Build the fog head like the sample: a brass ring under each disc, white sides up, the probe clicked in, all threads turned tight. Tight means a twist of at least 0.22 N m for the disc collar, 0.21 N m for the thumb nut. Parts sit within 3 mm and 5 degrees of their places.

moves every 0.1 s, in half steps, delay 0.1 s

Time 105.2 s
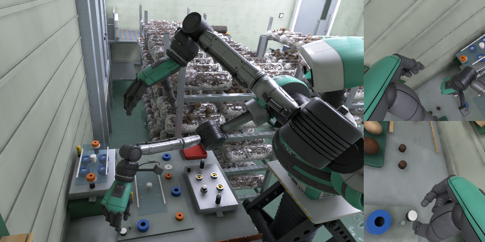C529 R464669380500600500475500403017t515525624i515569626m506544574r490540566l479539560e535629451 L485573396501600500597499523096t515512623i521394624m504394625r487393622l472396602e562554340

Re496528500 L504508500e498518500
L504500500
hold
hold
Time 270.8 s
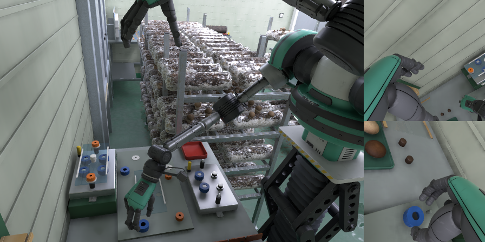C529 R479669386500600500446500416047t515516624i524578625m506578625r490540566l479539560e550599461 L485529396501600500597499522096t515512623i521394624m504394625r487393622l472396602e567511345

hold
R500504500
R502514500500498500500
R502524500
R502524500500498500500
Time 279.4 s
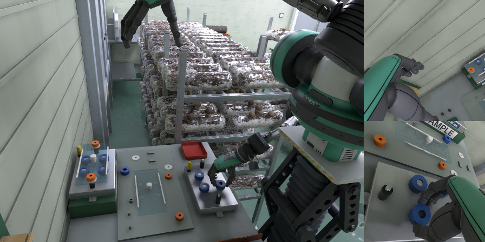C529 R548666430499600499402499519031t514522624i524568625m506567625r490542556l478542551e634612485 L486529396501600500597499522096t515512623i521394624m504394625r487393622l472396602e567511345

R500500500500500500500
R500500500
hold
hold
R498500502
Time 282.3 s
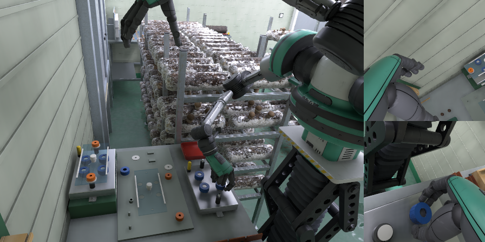C529 R548666430500600499594500465041t515518625i524575625m506575626r490541564l478540558e563595507 L485529396501600500597499522096t515512623i521394624m504394625r487393622l472396602e567511345

R500498500502398500500r500500502l501500502
R500498498502440500500
Rr500499501
Rr500499501l500499501
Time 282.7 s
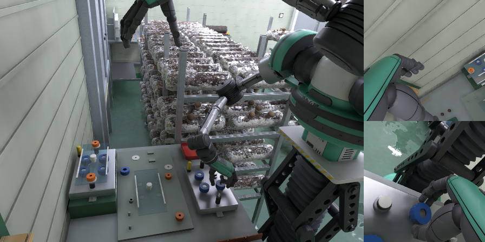C529 R548665430500600500600500501041t515518625i524575625m506575626r490541565l479540559e557597497 L485529396501600500597499522096t515512623i521394624m504394625r487393622l472396602e567511345

R502498502
hold
hold
R500502498t500505500i500496500m500495500
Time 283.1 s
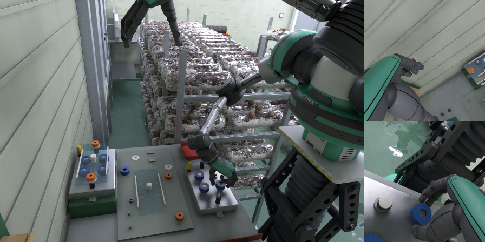C529 R548665430500600500600500501041t515519625i524575625m506575626r490540566l478539560e557597497 L485529396501600500597499522096t515512623i521394624m504394625r487393622l472396602e567511345

R502502498500502500500i500495500m500494500
R502500500500504500500t500505500i500495500m500494500
Rt500500499i500495500m500494500
R500500500500502500500i500495500m500499500
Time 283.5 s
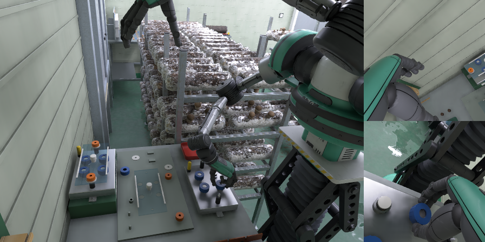C529 R548665430500600500600500499033t515521624i524569626m506569626r490540566l478539560e557597498 L485529396501600500597499522096t515512623i521394624m504394625r487393622l472396602e567511345

R500500500500510500500t501505499i500499499m500497498l501500499
R498500500500548500500t501512499i499498499m500496498r500500498l501501498
R498500500500590500500t501513498i499497499m500495498r500500497l501501497
R500500500500612498500t501511498i499495499
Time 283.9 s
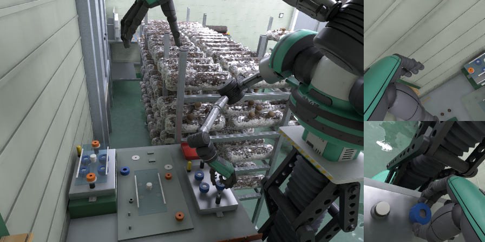C529 R548666430500600501594500467031t515523624i524570625m506569625r490540564l479539558e562596504 L485529396501600500597499522096t515512623i521394624m504394625r487393622l472396602e567511345

R502500500498614498500t501511498i499494499m500493498r500500497l501500497e557476580
R502500500498614500500t501512498i499493499r500500497
R500500498500616500500t502514497m500492497l500500498
R500500500500612500500i499493498r500500497l500500498
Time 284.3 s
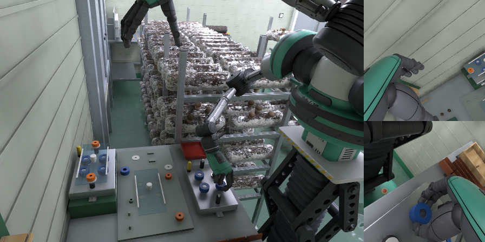C529 R548666430501600501530501405031t514524624i524569626m506569625r490540561l479540555e573591519 L486529396501600500597499522096t515512623i521394624m504394625r487393622l472396602e567511345

R500500500498606500500l500500498e565482542
R500500500498602500500r500501497l500501498e577504526
R500500498498598500500
R500498496500600500500
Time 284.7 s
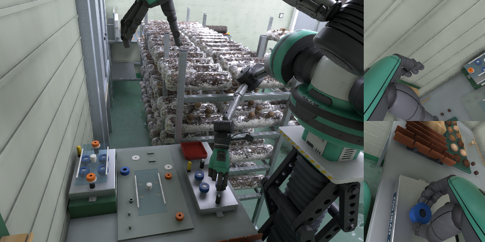C529 R548666430501600500460500408031t515523624i524569625m506569625r490541558l478540553e588591525 L485529396501600500597499522096t515512623i521394624m504394625r487393622l472396602e567511345

R500498496500606502500m500493498r500501498l500501498e643574455
R498498498500614502500
R498498502502618502500
R498498504502620500500t503515497r500502499e648564349
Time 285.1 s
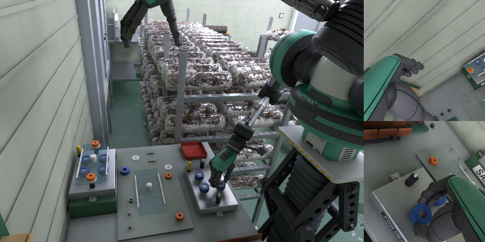C529 R548666430500600499406500465031t515523624i524569625m506568625r490542556l478541551e619606510 L486529396501600500597499522096t515512623i521394624m504394625r487393622l472396602e567511345

R498500504502618498500e610546343
R498498502502596500500e553532382
R498498502502552500500
R498498502502518500500
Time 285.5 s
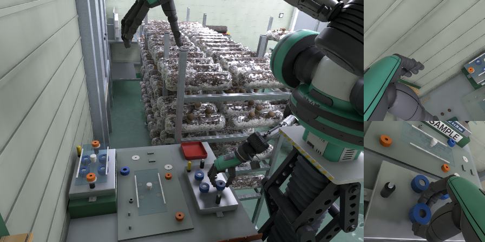C529 R548666430500600499402500519031t515523624i524569625m506568625r490543556l478541551e633613487 L486529396501600500597499522096t515512623i521394624m504394625r487393622l472396602e567511345

hold
hold
R500500500500500500500
hold
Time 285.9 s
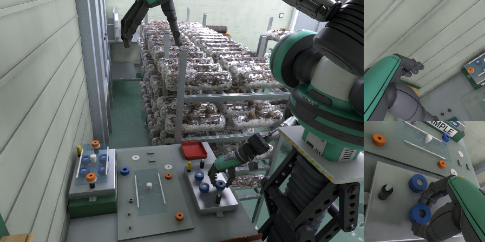C529 R548666430500600499402500520031t516523625i524569625m506568625r490543556l478541551e633613486 L486529396501600500597499522096t515512623i521394624m504394625r487393622l472396602e567511345

hold
hold
R498498500502452500500t500510498i499496499m500496499
R498498500502406502500t500502500i500499500m500499500e429470630
R498498500500384502500t500499500i500501500m500501500
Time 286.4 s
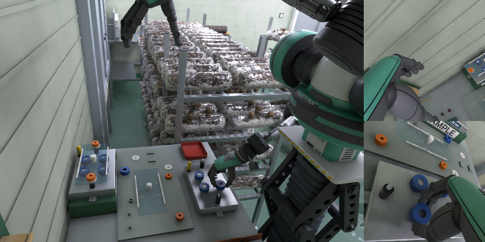C529 R548666430500600500401500488032t516522625i524569625m506568625r490543556l478541551e627610498 L486529396501600500597499522096t515512623i521394624m504394625r487393622l472396602e567511345

R500498498498382500500t500499500i500502500m500502500
R502500496498380500500t500498500i500502500m500502500
R502500498500382500500t499498500i500503500m500502500
R500498502500392500500t499497500m500503500
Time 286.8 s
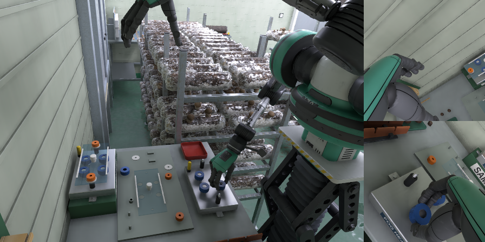C529 R548666429500600500435500424036t517520625i524571625m506570626r490543556l478541551e597596523 L485529397501600500597499522096t515512623i521394624m504394625r487393622l472396602e567511345

R500498504498402500500
R500500504498406498500t500499500i500501500m500503500r500499502l500499501
R500500504500402500500t499500500i500501500r500498504l500499503
R500498500498396500500t499501500r500497505l501498506e446518463
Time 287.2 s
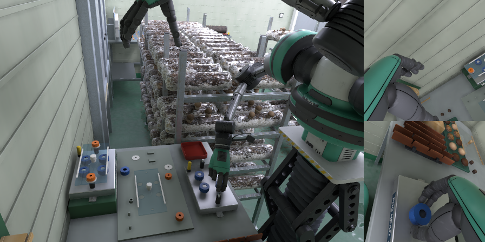C529 R548666430499600501508501400041t516518625i524573625m506574626r490542557l478540552e577587523 L485529396501600500597499522096t515512623i521394624m504394625r487393622l472396602e567511345

R502498498498390498500i500501501r500499506
R502498498498384498500
R500496498500382500500i500501500r500500503l500500502
R502498498500382500500r500500502l500500502
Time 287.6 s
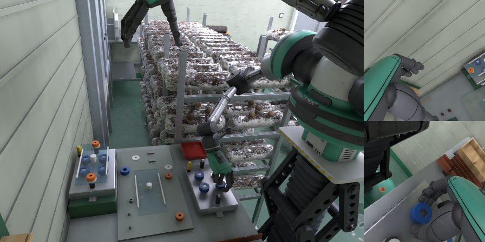C529 R548666430500600500570500429041t515518625i524574626m506574626r490541563l479539557e566594511 L485529396501600500597499522096t515512623i521394624m504394625r487393622l472396602e567511345

R502498498500382500500r500500502
R500498500502396498500r500500502l500500502
R500498500502436498500
hold
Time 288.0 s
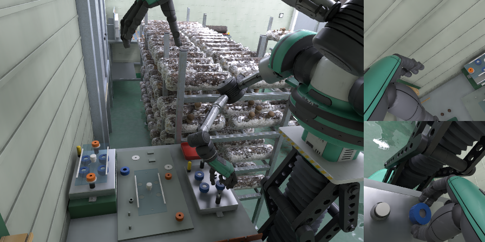C529 R548666430500600500600500499041t515519625i524575625m506574626r490541566l478539559e557597498 L485529396501600500597499522096t515512623i521394624m504394625r487393622l472396602e567511345

hold
Rl501500500
hold
Rt500502500i500499500m500498500
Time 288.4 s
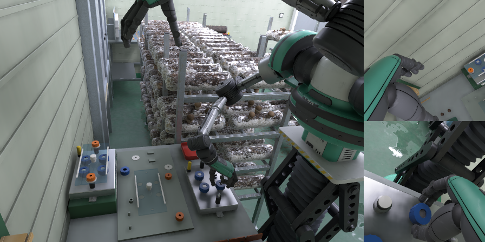C529 R548666430501600500600499501041t515519625i524575625m506574626r490541566l479539560e557597497 L485529396501600500597499522096t515512623i521394624m504394625r487393622l472396602e567511345

Rt500506500i500495500m500495500
R502500500500502500500m500495500
R502500500t500506500i500495500m500495500
R502500500500502500500t500500499i500495500m500499500
